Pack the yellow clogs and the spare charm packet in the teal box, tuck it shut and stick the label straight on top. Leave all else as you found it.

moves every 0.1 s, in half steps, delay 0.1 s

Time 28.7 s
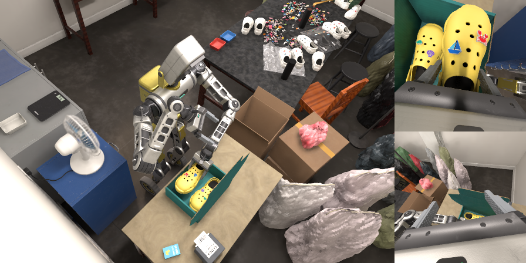C556 R541741410580558483480500402110e467763381 L529864416466586461424500565083e578809503

L500584500
L500570500
L500552500
L500532500
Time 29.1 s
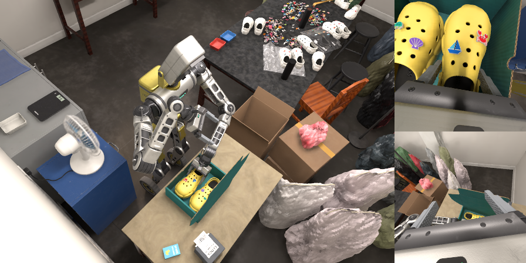C556 R541741410580558483480500402110e467763381 L529883416466585461424500565083e572818503

L500516500
hold
L500500500
hold
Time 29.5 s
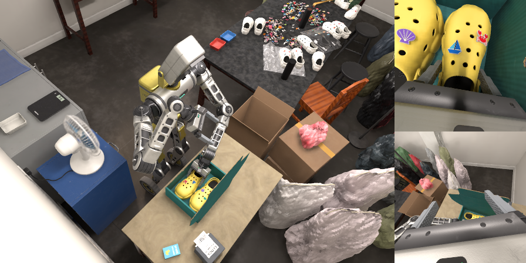C556 R541741410580558483480500402110e467763381 L529888416466585460424500565083e570820503

hold
R483516479500502500500 L500500500500500500514
R464534456500506502500 L500494500
R447548438502508504500 L502470502
R439556429502508504500 L504440504
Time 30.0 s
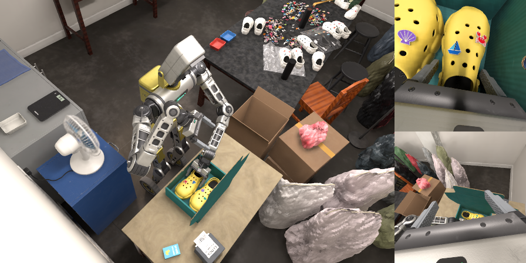C556 R535746404579558481477500403110e461766380 L529886416466585461424500565097e570820503

R435560427502508504500 L504412506e538454504
R433562425502510504500 L506394508
R435562425502510504500 L511390513500498500500
R435560425502508504500 L519392517498494502500
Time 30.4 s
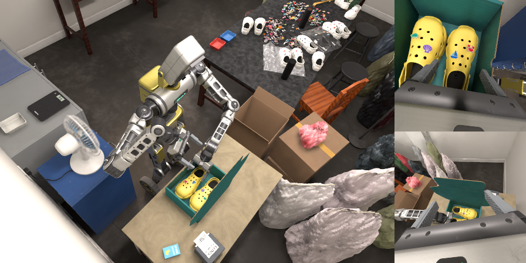C556 R521760388576561477470500405110e434776382 L530866418467585460423500564097e578811504

R435560425500510504500e360456590 L533400525496486504500
R433560425500510504500e390454591 L545406534494480504500
R433558425502510502500 L552408540492478504500
R435558423502510502500 L556410541490476506500
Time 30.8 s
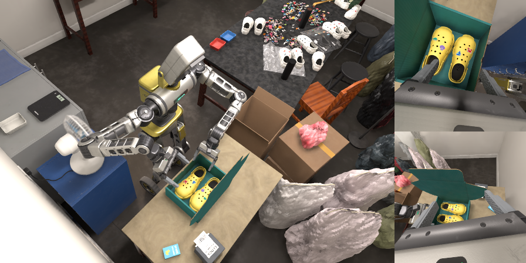C556 R506774371572563472464500407110e405769400 L538843424470583453416501555097e587801512

R435560423502510504500 L556412541490476506500
R435562423502510506500 L556410543490476506500
R441564425502512506500 L558410541492476506500
R453566430502518504500 L561412535492476504494
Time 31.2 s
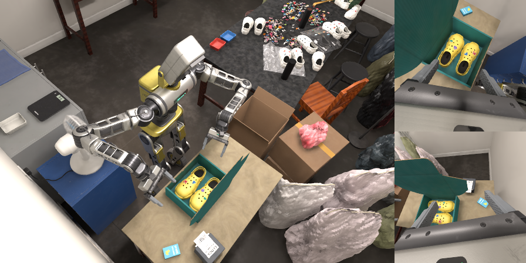C556 R492787354568565468457501410110e396765411 L551823434477577441407501538097e595793528

R469572433502524504500 L563412525494476504500
R485578437504532506500e515500479 L569412515494476502492
R503584442506540506500e528502463 L576414505496478502492
R518588447506546506500e544512446 L578416497498478500492
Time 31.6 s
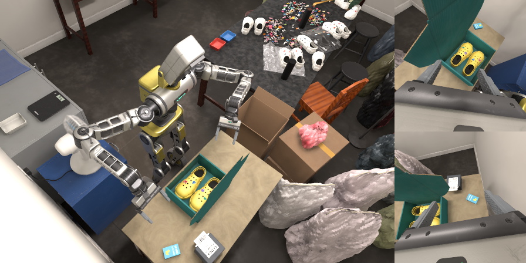C556 R486804340558569457439501421110e397765410 L566803438487574434402501520083e597785539

R532592451508552508500e557532432 L580414494498478500500
R540592454508556506500e569558425 L578414491498478500492
R540584460506552506500 L578416491498478500500
R534568465504544504500 L574420493498480500494
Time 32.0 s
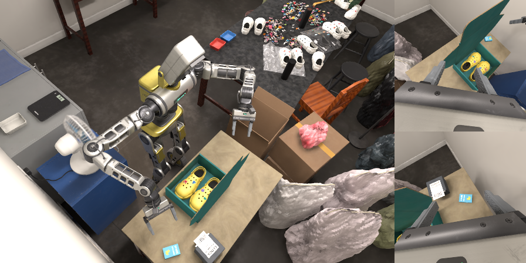C556 R492824329535575443414501449110e409772396 L584784437498573431400500503069e598776539

R523548477504532502500 L558438497498484500500
R515528489502520502500 L536460498498488500500
R508512496 L516482499
hold
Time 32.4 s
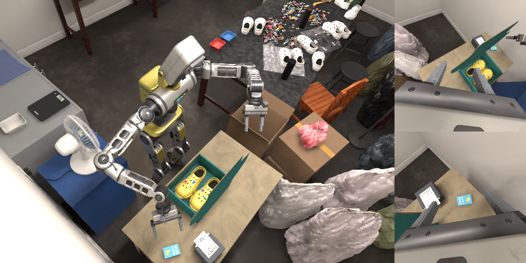C556 R497834325520577439405500468110e420781388 L595772436505572431400500492063e597769537

R500500500 L500500500
R500500500500500500500 L500500500
hold
R500506500e500508500 L500508500e500502504
R500518500e500520500 L500518500e500514504
R500530500e500530500 L500530500e500530500
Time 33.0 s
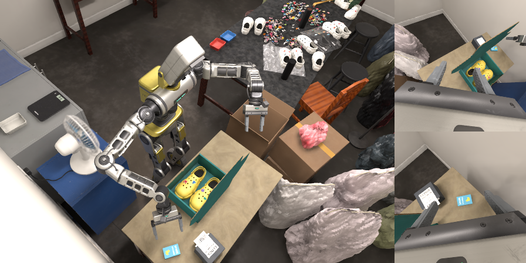C556 R497836324520577439405500469110e421784388 L595774436506572431400500492063e597770537

R502538500e500538500 L500540500e500540500
R502548500e502544500 L500550500e500546502
R500550500e502544500 L500550500e500546502
R500548500e500542500 L500548500e500544500
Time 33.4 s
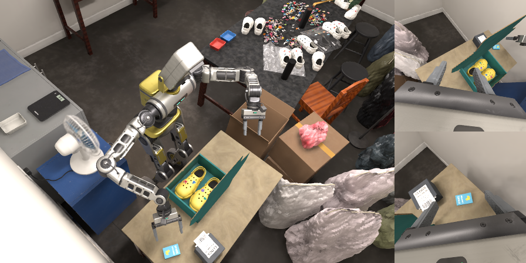C556 R497845324520577439405500469110e421790388 L595783436506572431400500492063e597777537

R500542500e500542500 L500544500e500544500
R500542500e500544500 L500544500e500544500
R500542500e500544500 L500542500e500542500
R500542500e500544500 L500540500e500542498
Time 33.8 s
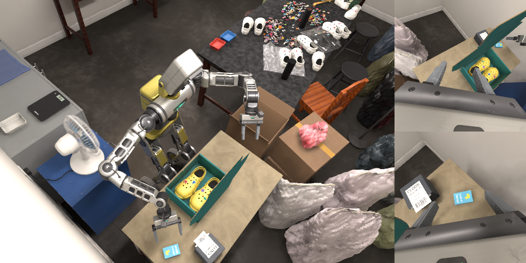C556 R497855324520577439405500469110e421800388 L595793436506572431400500492063e597787538

R500542500e500542500 L500542500e500542500
R500540500e500540500 L500542500e500540500
R500540500e500540500 L500540500e500540500
R500542500e500542500 L500540500e500540500
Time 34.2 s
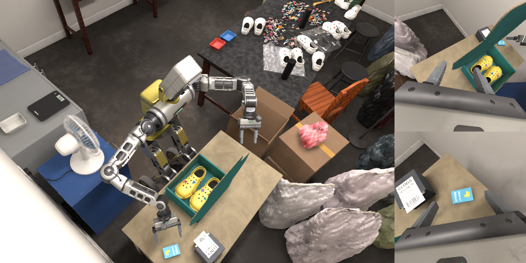C556 R497864324520577439405500469110e421809388 L595803436506572431400500492063e597796538

R500540500e500542500 L500540500e500542498
R500536500e500540500 L500536500e500540498
R500530500e500536500 L500530500e500534498
R500520500e498528500 L500518500e498522498
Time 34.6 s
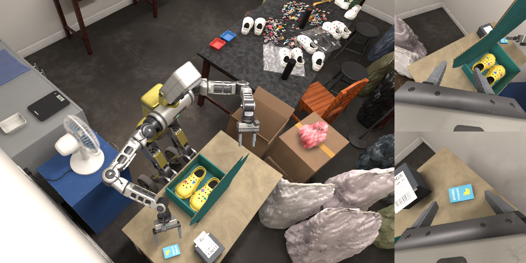C556 R497873324520577439405500469110e421819388 L595811436506572431400500492063e597805537

hold
hold
hold
hold
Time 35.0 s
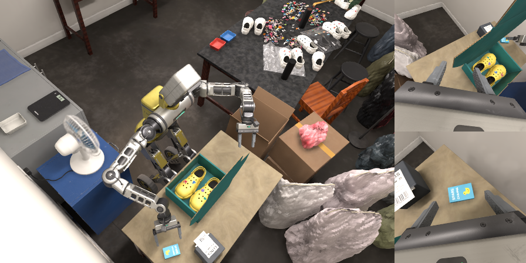C556 R497874324520577439405500469110e421822388 L595812436505572431400500492063e597808537

hold
R502518492
R507538480500502500500
R511554472
R511560470500502500500
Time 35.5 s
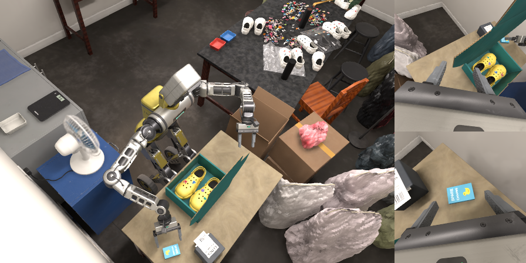C556 R498878322520577439405500469110e423824387 L595812436506572431400500492063e597808537

R509556474
R507546480
R505532486
R502520490
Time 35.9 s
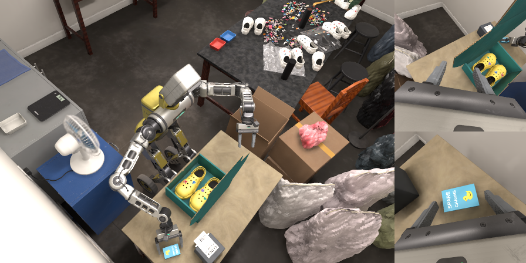C556 R500891316519577439405500470110e430830385 L595812436506572431400500492063e597808537

hold
hold
R500500500500500500497
hold
